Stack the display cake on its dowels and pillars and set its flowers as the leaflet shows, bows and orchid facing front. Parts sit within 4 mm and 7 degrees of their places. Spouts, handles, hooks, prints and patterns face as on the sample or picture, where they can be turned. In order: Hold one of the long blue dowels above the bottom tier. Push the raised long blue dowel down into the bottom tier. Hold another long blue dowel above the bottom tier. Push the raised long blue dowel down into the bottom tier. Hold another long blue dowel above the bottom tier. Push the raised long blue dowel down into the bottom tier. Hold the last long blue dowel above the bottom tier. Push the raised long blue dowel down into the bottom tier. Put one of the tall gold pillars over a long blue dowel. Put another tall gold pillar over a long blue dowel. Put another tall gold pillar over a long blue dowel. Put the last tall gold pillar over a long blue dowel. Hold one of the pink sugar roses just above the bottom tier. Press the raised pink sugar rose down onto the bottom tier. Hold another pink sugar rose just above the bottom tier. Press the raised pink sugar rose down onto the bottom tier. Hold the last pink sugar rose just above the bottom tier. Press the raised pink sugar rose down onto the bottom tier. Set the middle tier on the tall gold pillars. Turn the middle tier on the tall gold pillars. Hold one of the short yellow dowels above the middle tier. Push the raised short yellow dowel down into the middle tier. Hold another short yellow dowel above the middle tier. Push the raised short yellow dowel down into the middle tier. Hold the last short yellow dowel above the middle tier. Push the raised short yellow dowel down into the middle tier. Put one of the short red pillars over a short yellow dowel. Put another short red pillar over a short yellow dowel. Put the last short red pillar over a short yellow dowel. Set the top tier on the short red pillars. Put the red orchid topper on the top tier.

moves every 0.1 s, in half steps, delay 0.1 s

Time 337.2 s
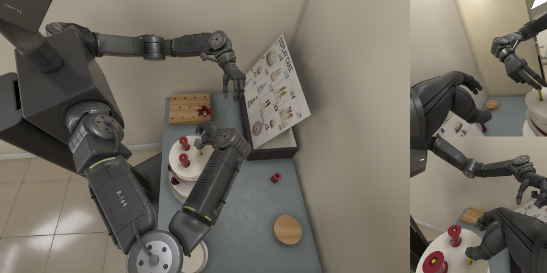C562 R486653326447585500505503600044t513511605i520567606m505567605r492534555l482533550e470604242 L512643364491576436442548565044t513489605i520432606m505433605r492466555l482467550e435638427

R600562480496546493500
R592562480496548493500
R586560482496548493500
R582558481496548493500
R578558482496548495500
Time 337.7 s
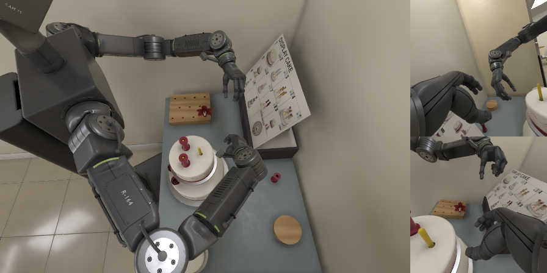C562 R508666323453587516539504592044t513511605i520567606m505567605r492534555l482533550e470607242 L512643364491576436442548565044t513489605i520432606m505433605r492466555l482467550e435638427

R576558483496548495500
R575558485496548493500
R573558486496548493500e515526515
R573560486496548493500e515528517
R573560486496548493500e518530520
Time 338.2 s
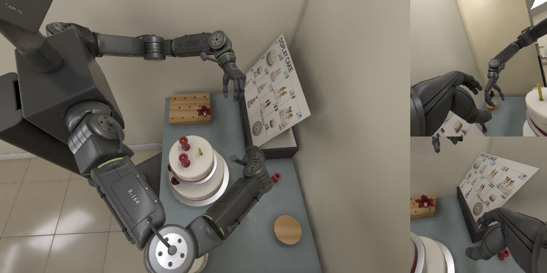C562 R525678319464589528568505573044t513511605i520567606m505567605r492534555l482533550e472612244 L512643364491576436442548566044t513489605i520432606m505433605r492466555l482467550e435638427

R575564485496548493500
R577566485496548493500
R581570483496548493500
R583576485496546493500
R587582484496546493500
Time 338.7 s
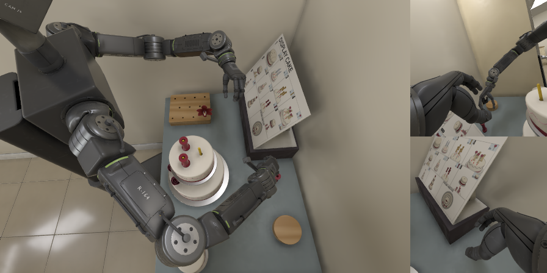C562 R543692316479591536589503545044t513511605i520567606m505567605r492534555l482533550e476619249 L512643364491576436442548566044t513489605i520432606m505433605r492466555l482467550e435638427

R587590486496546495500
R587596484496546495500
R573594488496540495500
R552584492495532495500
R528562496495522495500
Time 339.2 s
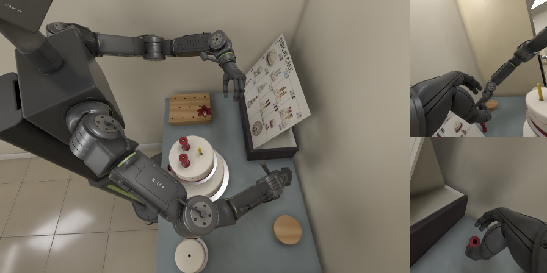C562 R562712313493592539599501514044t513511605i520567606m505567605r492534555l482533550e482634263 L513643364491576436442548566044t513489605i520432606m505433605r492466555l482467550e435638427

R510536499497514497500
hold
hold
hold
hold
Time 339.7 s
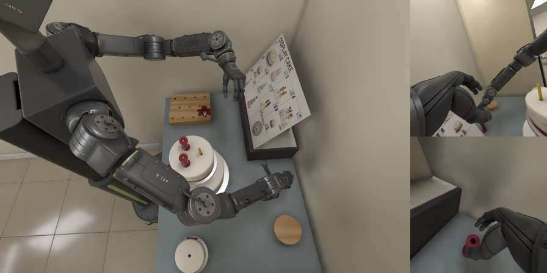C562 R565718312497592538600500506044t513511605i520567606m505567605r492534555l482533550e483639269 L512643364491576436442548566044t513489605i520432606m505433605r492466555l482467550e435638427

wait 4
R496494501
hold
hold
hold
R496516501
R496536501
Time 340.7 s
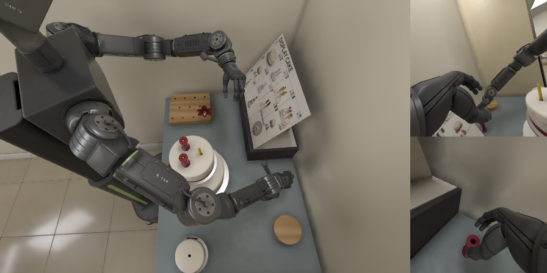C562 R565718312497592538600500506044t513511605i520567606m505567605r492534555l482533550e483639269 L512643364491576436442548566044t513489605i520432606m505433605r492466555l482467550e435638427

R496552501
R496552501
R496536501
hold
hold
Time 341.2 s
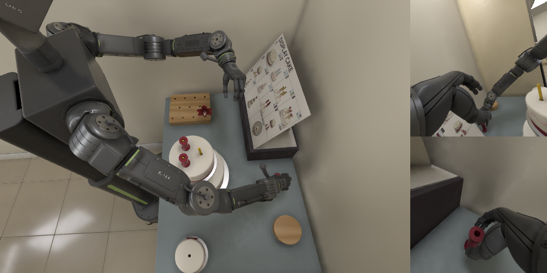C562 R565727313497592538600500506044t513511605i520567606m505567605r492534555l482533550e482646277 L513643364491576436442548566044t513489605i520432606m505433605r492466555l482467550e435638427

hold
hold
R496496501t500505500i499495500m500495500
hold
Rt500505500i500495500m500495500
Rt500505500i500494500m500495500
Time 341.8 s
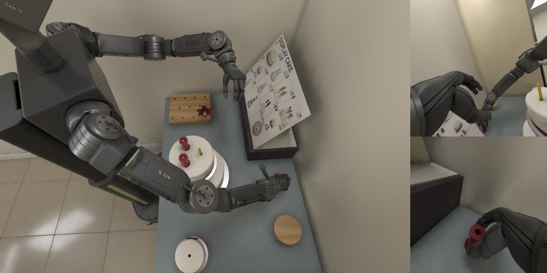C562 R565728312498592538600500506038t513514605i520564606m505564605r492534555l482533550e482647277 L512643364491576436442548566044t513489605i520432606m505433605r492466555l482467550e435638427

Rt500504500i500494500m500495500
Rt500504500i500494500m500495500
Rt500505500i500494500m500495500
Rt500505500i500494500m500495500
Rt500505500i500494500m500495500
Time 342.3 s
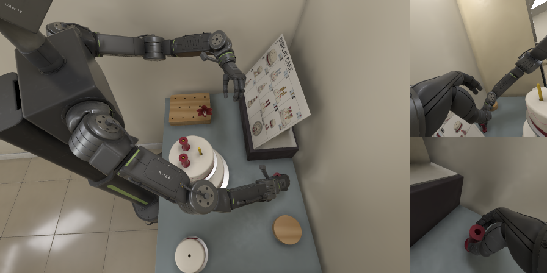C562 R565728312498592538600500506023t513520605i520555606m505556605r492534555l482533550e482647277 L512643364491576436442548566044t513489605i520432606m505433605r492466555l482467550e435638427

Rt500505500i500493500m500495500
Rt499500499i500499499m500495500
Rt500503499i500498499m500499500
Rt500510498i499494499m500498499l500500499
Rt501516496i499492498m500496497r500500498l500500498
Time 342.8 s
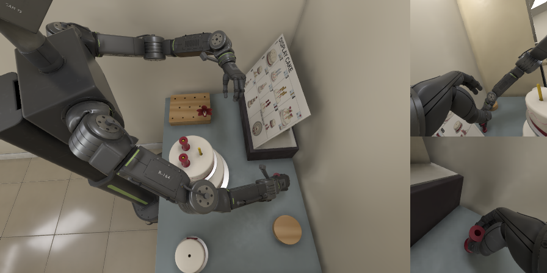C562 R565728312498592538600500506017t513521605i520551606m505551606r492534555l482533550e482647277 L512643364491576436442548566044t513489605i520432606m505433605r492466555l482467550e435638427

Rt501519495i498490497m500493497
Rr500500497l501500498
Rt502518495l501500498
Rr500500498
Rr499500498l500500498
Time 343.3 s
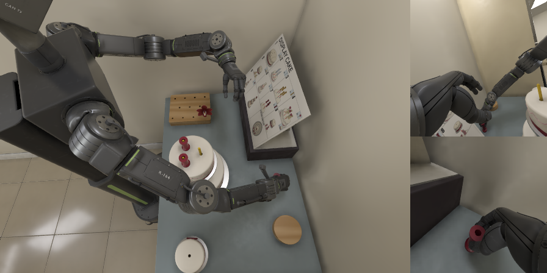C562 R565728312498592538600500506015t513523605i520549606m505551605r492534552l483533547e482647277 L512643364491576436442548566044t513489605i520432606m505433605r492466555l482467550e435638427

hold
Rr500500498l500500498
hold
Ri499494498r500501498l501499500
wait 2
Rt502517495i498493498m499493497
hold
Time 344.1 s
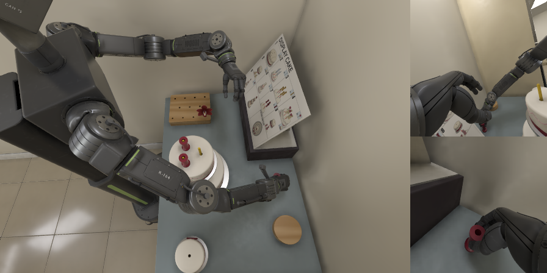C562 R565728312498592538600500506015t513523605i521550606m506551605r492534549l483532545e482647277 L512643364491576436442548566044t513489605i520432606m505433605r492466555l482467550e435638427

hold
hold
hold
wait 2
R496482501
R496466501500496500500
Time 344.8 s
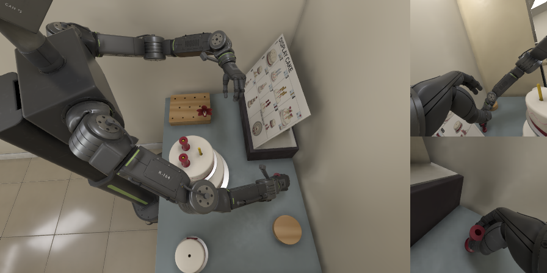C562 R565728312497592538600500506015t513523605i520551606m505551605r492534549l483532545e482647277 L512643364491576436442548566044t513489605i520432606m505433605r492466555l482467550e435638427

R489442497500490500500e505456453
R477422492500480500500
R456406483500472500500
R437396476500464500500
R423396470500458500500
